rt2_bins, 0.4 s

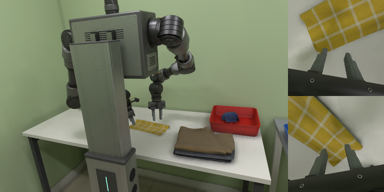R 395 -53 71, -14 -4 -99, 72 -69 -8, 40. L 316 101 68, 30 -6 -95, -69 -70 -17, 40. Base. Camera -789 -499 636, 87 39 -30, 39 -92 -8

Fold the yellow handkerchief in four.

0 138 137 128 122 130 73 162 130 115 127 122 137 159 163 128 128 128
